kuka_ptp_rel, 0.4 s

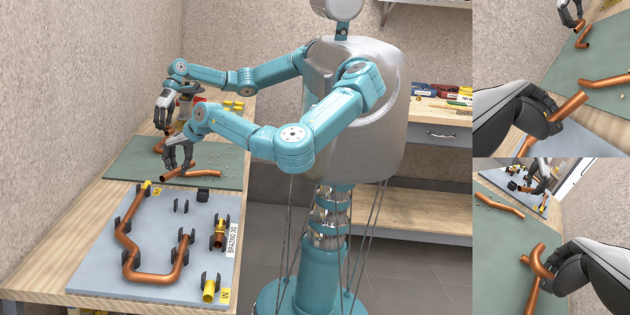R joints 59 28 -34 66 70 -77 -44, 605 -211 100, 0 0 -100, 50 86 0, 16, tips 15 30 124, 24 61 125, 6 61 126. L joints 63 42 -65 99 55 -59 19, 544 149 88, 0 0 -100, -83 56 0, 16, tips 15 -30 124, 24 -61 125, 7 -62 126. Torso joints 318. Base. Camera 523 1395 634, -11 -92 -37, -99 9 8

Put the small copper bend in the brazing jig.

R: PTP_REL {A1 3.54, A2 -3.97, A3 -4.30, A4 -5.87, A5 10.23, A6 -17.52, A7 -32.05}
R: GRIP(1.4)
L: GRIP(1.0)
